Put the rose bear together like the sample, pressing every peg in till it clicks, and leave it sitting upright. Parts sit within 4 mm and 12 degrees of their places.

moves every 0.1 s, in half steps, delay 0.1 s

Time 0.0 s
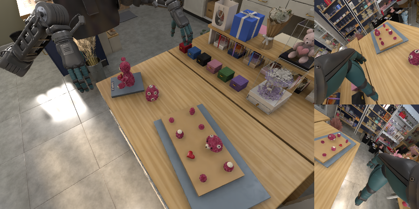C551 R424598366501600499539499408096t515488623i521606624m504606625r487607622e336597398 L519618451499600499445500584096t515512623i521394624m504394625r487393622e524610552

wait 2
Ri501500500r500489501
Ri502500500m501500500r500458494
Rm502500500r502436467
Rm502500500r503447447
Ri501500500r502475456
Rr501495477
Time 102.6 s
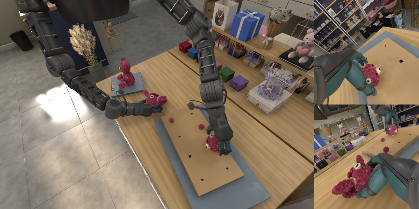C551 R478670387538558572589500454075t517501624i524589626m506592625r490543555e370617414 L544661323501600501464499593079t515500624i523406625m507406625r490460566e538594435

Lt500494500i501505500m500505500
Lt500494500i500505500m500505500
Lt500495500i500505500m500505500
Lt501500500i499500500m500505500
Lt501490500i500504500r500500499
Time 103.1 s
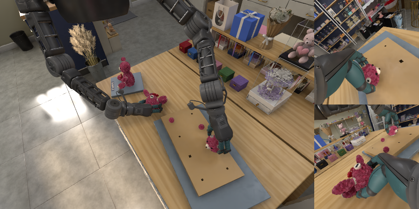C551 R478670387538558572589500454075t517501624i524589626m506592625r490543555e370617414 L544661323501600501464499593068t515495624i524412625m506412625r490460566e538594435

Lt502468497i499514500m500513498r500500497
Rt505557486m500472494 Lt503449488i498525498m499522495
Lt504446483i498528496m499526493r500500497
Lt505446482i498529496m499527493r500500497
L500502500t505446482m500527493
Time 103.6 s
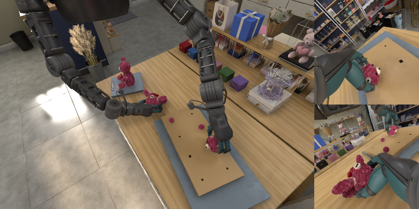C551 R478670387538558572589500454075t518501624i525590626m506592625r490543555e370616414 L543661324501600501464499593064t515491625i524413625m506413625r490460563e538594435

Li497530495r500500497
Lr500500497
hold
Lr500499497
L500496500
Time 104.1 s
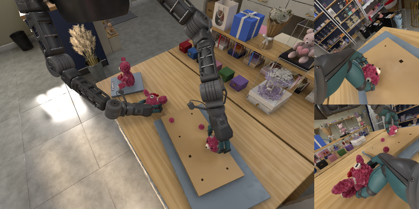C551 R478670387538558572589500454075t518501624i525590626m506592625r490543555e370617414 L543661324501600501464499593063t515491625i524413625m506413625r490459558e538594435

L500486500
L500470500498502499500r500499499
L497454501498508499500
L492448507500516500500
L484448517500528500500r500499499
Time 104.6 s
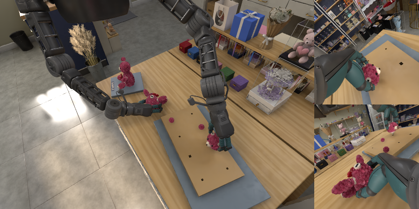C551 R478670387538558572589500454075t518501624i525590626m506592625r490543555e370617414 L543654324501600500468500595063t515491625i524413625m506413625r490458556e540593437

L475452526500534500500
L471460530500538500500
L467466533501538503500
L466470535501538503500e529470529
L465474537500538500500e527470528
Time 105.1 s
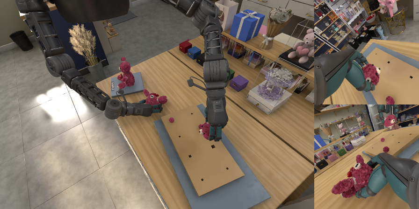C551 R478670387538558572589500454075t518501624i525590626m506592625r490543555e370617414 L537643330501600500498500600063t515491625i524413625m506413625r490457556e547587443

L463478538500538500500
L460480539500538500500
L460482539502538501500
L462484540502540501500
L461484542502540501500
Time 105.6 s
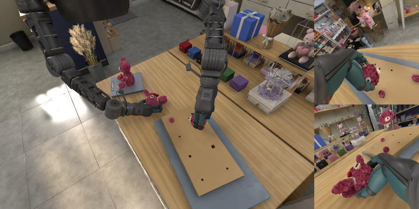C551 R478670387538558572589500454075t518501624i525590626m506592625r490543555e370617414 L526637341501600500535500594063t515491625i524413625m506413625r490457556e554579451

L461486542500538500500
L457486540499538502500
L460488539499538502500
Rt503557486i497470496 L459488541502538501500
L461490542502538501500
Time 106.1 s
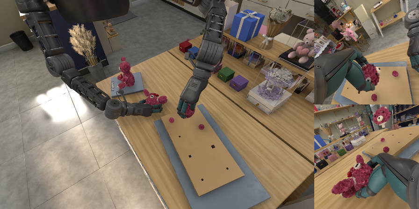C551 R478670387538558572589500454075t518501624i525590626m506592625r490543555e370617414 L516633351500600499564500577063t515491625i524413625m506413625r490457556e556576455

L459492541500538500500
L459494541500538500500
L459494541502538501500
L459494541502538501500
L459496541500538500500
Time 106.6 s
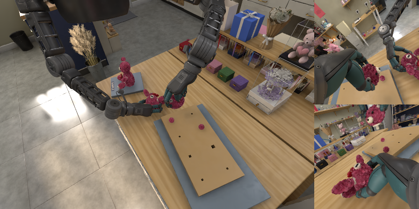C551 R478670387538558572589500454075t518501624i525589626m506592625r490543555e370617414 L507631361500600499584500554063t515491625i524413625m506413625r490457556e557575456

L459498541500538500500
L459498541500538500500
L459498541500538500500
L460500539502538501500
L460502539502538501500
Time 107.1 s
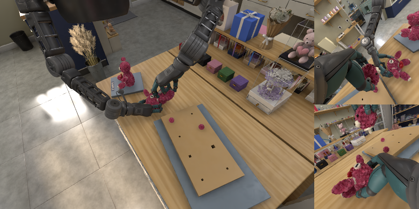C551 R479670387538558572589500454075t518501624i525589626m506592625r490543555e370617414 L495631372500600499598501520063t515491625i524413625m506413625r490457556e556577456

L460504539500538500500
L462506540500538500500
L463506538500538500500
L464508536500538500500
L464512534501538498500e488514479
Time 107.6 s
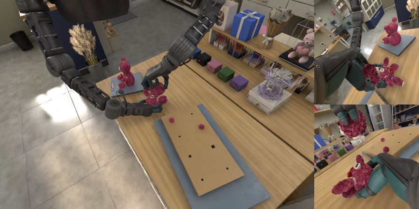C551 R478670387537558572589500454075t518501624i525589626m506592625r490543555e370617414 L486632381499600499599501486063t515491625i524413625m506413625r490457556e554580453

L467518533503538499500
L471522530502538501500
L475528526500534500500
L482530516500528500500
L491524509500518500500
